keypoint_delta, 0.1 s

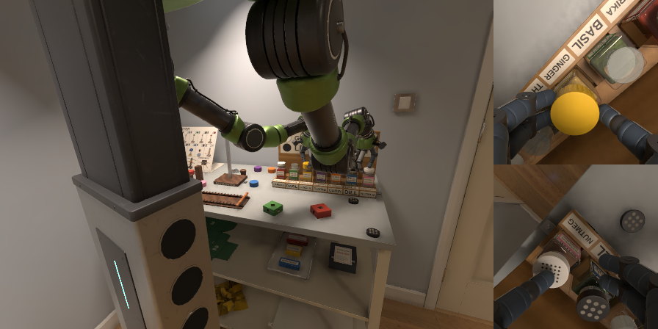R 494 351 934, 5 100 3, -89 5 -45, 45, tips 0 -30 143, 12 32 147, -12 31 146. L 275 357 1049, 1 100 1, -28 0 96, 41, tips 0 30 146, 12 -28 147, -12 -29 147. Base. Camera 478, -2 31 95, 100 6 0

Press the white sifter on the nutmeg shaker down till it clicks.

R502511501493504494485497490t500497504i500500500m500499500 L502503503498500503501500494t500503500i500497500m500497500 B500500500
